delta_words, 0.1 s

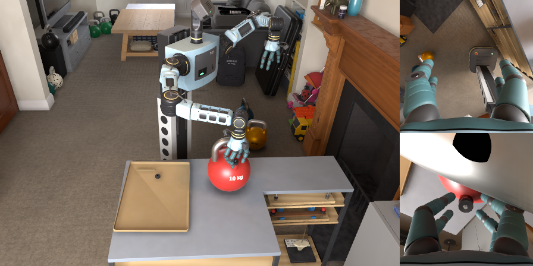R 180 960 1205, 0 100 0, 79 0 62, 43, tips 19 -27 131, 19 33 131, -19 26 131, -19 -34 131. L 408 733 1800, 0 100 0, -60 0 -80, 112, tips 19 66 131, 19 -66 131, -19 -66 131, -19 66 131. Base. Camera 1158, 1 56 83, 100 -2 0

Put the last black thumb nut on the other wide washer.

R right 0 close 4t500500500i500495500m500501500r500507500 L right 0 B500500500
